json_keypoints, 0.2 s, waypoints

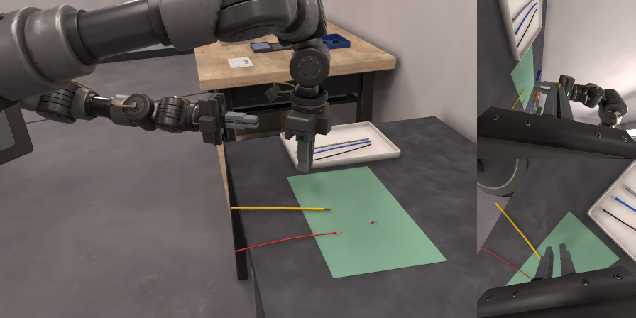R 497 -528 71, -2 4 -100, 99 15 -2, 14. L 525 -377 123, 26 -97 0, 0 0 100, 3. Camera -179 -920 494, 68 57 -46, 61 -79 -8
{"right": {"points": [500.1, -533.2, 190.9, 480.3, -530.4, 71.3, 514.1, -525.3, 70.7]}, "left": {"points": [493.3, -261.6, 122.9, 524.6, -377.4, 134.6, 524.6, -377.4, 111.7]}}

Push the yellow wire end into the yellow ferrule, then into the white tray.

{"right": {"points": [467.2, -556.8, 167.8, 450.9, -563.0, 47.9, 482.1, -549.2, 47.8]}, "left": {"points": [493.2, -261.2, 123.3, 524.6, -376.9, 133.6, 524.7, -377.0, 113.6]}}
